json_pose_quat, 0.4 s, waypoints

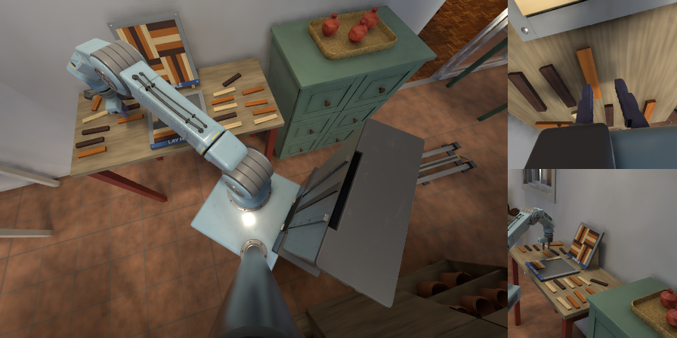R 734 -56 68, -3 3 -100, -71 70 5, 30. Camera -33 135 685, 17 -32 -93, -88 -48 0
{"arm": {"position": [0.734, -0.056, 0.068], "rotation": [0.008, 0.388, -0.921, -0.021], "gripper": 0.030}}

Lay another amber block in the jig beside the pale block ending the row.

{"arm": {"position": [0.758, -0.052, 0.039], "rotation": [0.001, 0.392, -0.920, -0.001]}}
